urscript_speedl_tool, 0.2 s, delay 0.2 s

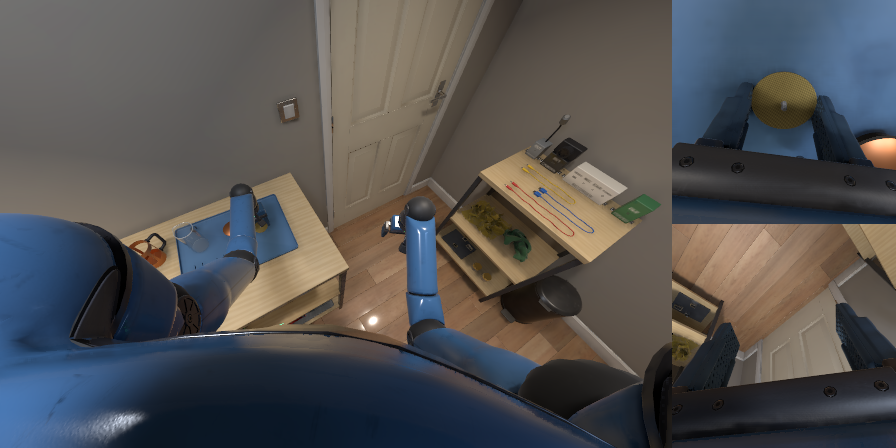R 224 715 386, 0 98 20, -100 -2 9, 94. L -335 852 502, 0 100 0, -86 0 -50, 59. Base. Camera 1749, 0 86 51, 100 0 0

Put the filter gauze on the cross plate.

speedl(in_tool([0.000, 0.000, 0.000, 0.00, 0.00, 0.00]), a=5) # right
rq_move(0) # right
speedl(in_tool([0.000, 0.000, 0.000, 0.00, 0.00, 0.00]), a=5) # left
rq_move(55) # left
set_base([0.000, 0.000, 0.00])
